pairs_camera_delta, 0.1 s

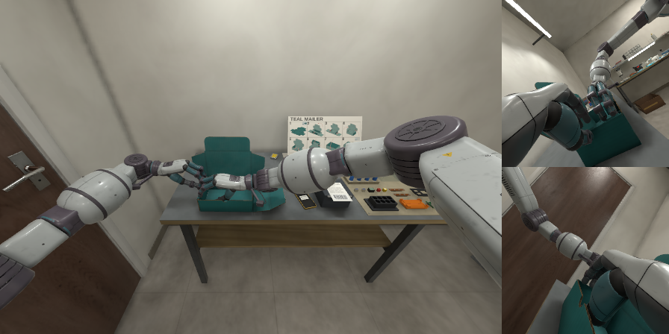R -174 125 699, -70 57 43, -71 -59 -38, 51, tips 22 23 153, 31 93 154, 7 96 154. L -227 68 734, 67 57 46, -73 60 33, 14, tips 21 -41 153, 30 -76 155, 6 -74 154. Base. Head 0 34. Camera 560, 0 -83 -56

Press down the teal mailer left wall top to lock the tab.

R: position x=+1 y=+23 z=+15 rotation rx=-1.2 ry=+2.4 rz=-2.7 grip=-15 thumb thumb_x=+0 thumb_y=-1 thumb_z=+0 index index_x=+0 index_y=-2 index_z=+1 middle middle_x=+0 middle_y=-35 middle_z=-13 | L: position x=+0 y=+2 z=+5 rotation rx=-0.2 ry=+0.0 rz=+0.0 grip=-8 thumb thumb_x=+0 thumb_y=-5 thumb_z=+0 index index_x=+0 index_y=+5 index_z=+0 middle middle_x=+0 middle_y=+4 middle_z=+0 | base forward=+0 left=+0 turn_left=+0.0 | head pan=-0.2 tilt=+0.0
